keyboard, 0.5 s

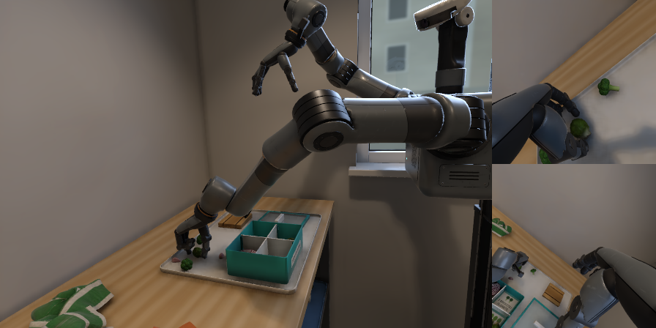R 89 -50 903, 0 100 0, -94 0 35, 96, tips 17 -13 122, 29 106 123, 6 107 125, -18 107 121. L -173 406 804, 1 100 1, 92 -1 -38, 25, tips 17 -18 123, 26 -75 125, 6 -44 75, -13 -41 67. Base. Camera 427, -1 19 98, 100 6 0

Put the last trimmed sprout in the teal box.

L> x8 thumb 0 -5 0 index -1 6 0
